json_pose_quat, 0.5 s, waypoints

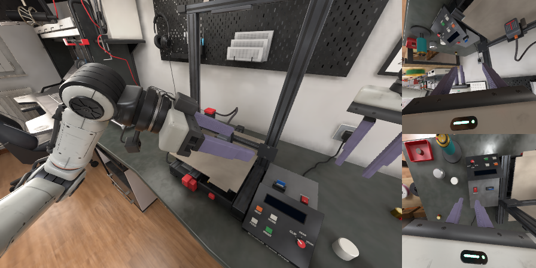R 453 -277 967, 0 1 -100, 62 79 0, 36. L 411 -2 1020, 40 -78 -48, 89 45 0, 80. Base. Camera 157 20 1201, 81 19 -55, 22 -97 0
{"right": {"position": [0.453, -0.277, 0.967], "rotation": [0.000, -0.326, -0.945, -0.003], "gripper": 0.036}, "left": {"position": [0.411, -0.002, 1.020], "rotation": [0.435, 0.451, 0.732, -0.267], "gripper": 0.080}, "base": [0.000, 0.000, 0.000]}

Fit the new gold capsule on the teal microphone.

{"right": {"position": [0.478, -0.388, 0.903], "rotation": [0.002, -0.667, -0.745, -0.003], "gripper": 0.044}, "left": {"rotation": [0.435, 0.452, 0.732, -0.267]}}
